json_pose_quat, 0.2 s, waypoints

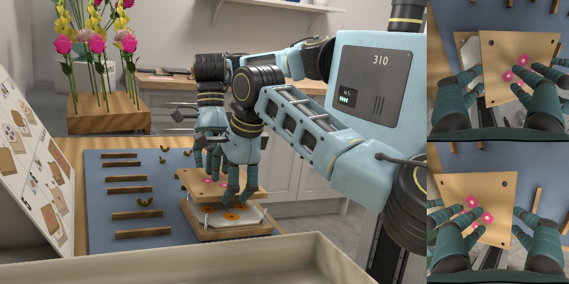R 395 -110 89, 0 32 -95, 0 -95 -32, 47, tips 19 -31 131, 19 32 131, -19 32 131, -19 -31 131. L 396 -5 91, 0 -32 -95, 1 -95 32, 46, tips 19 31 131, 19 -31 131, -19 -31 131, -19 31 131. Base. Camera 674 623 376, -34 -90 -28, -94 33 9
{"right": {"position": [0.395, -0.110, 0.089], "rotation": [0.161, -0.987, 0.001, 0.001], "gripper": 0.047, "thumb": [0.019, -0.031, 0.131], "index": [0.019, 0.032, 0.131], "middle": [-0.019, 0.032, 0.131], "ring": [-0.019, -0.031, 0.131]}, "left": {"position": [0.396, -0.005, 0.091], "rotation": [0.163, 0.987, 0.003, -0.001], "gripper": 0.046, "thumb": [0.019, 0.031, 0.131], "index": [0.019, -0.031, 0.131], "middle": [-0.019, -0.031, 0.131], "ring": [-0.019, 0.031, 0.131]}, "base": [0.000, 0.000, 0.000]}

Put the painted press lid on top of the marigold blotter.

{"right": {"position": [0.395, -0.096, 0.089], "rotation": [0.165, -0.986, -0.001, 0.001], "gripper": 0.032, "index": [0.019, 0.021, 0.129], "middle": [-0.019, 0.021, 0.130]}, "left": {"position": [0.396, 0.004, 0.090], "rotation": [0.167, 0.986, 0.002, -0.001], "gripper": 0.031, "index": [0.019, -0.022, 0.129], "middle": [-0.019, -0.021, 0.129]}}
